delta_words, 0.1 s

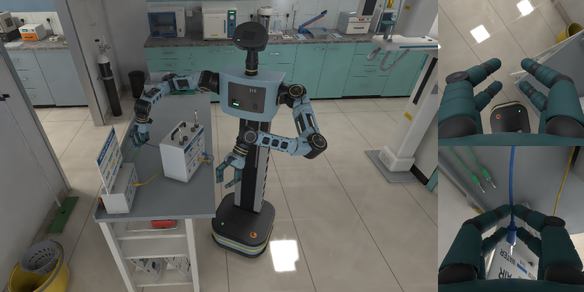R -448 877 1204, -24 96 -14, 88 15 -46, 0, tips 18 -6 131, 19 9 131, -19 14 130, -19 -12 130. L 17 798 815, -43 81 -39, -82 -17 55, 25, tips 19 21 131, 19 -21 131, -19 -21 131, -19 20 132. Base. Camera 1928, 0 60 80, 100 1 0

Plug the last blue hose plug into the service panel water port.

R right 0 tipaway 0t500531477i500458464m500459469r500541468 L left 1 tipaway 0r500500500 B500500532
